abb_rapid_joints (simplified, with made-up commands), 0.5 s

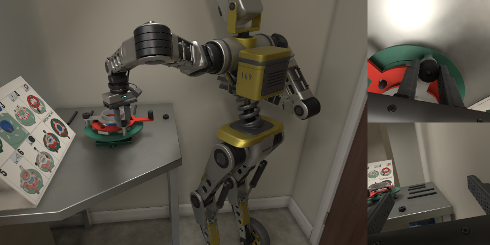R joints -46 -3 13 136 -67 63 -100, 256 -110 138, 60 76 25, 78 -63 5, 110. L joints 58 129 -75 133 -83 69 -166, 178 460 110, 0 0 -100, -14 99 0, 27. Torso joints 432. Base. Camera -626 771 514, 72 -53 -44, -59 -80 -1
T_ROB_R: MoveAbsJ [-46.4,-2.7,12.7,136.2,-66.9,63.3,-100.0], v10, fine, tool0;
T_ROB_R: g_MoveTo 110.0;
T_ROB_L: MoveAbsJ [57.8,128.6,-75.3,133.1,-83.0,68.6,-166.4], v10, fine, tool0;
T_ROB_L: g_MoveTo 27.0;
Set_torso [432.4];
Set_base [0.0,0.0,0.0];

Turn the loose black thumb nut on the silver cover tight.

T_ROB_L: MoveAbsJ [57.9,128.6,-75.4,133.1,-83.0,68.7,-169.9], v10, fine, tool0;
T_ROB_L: g_MoveTo 43.9;
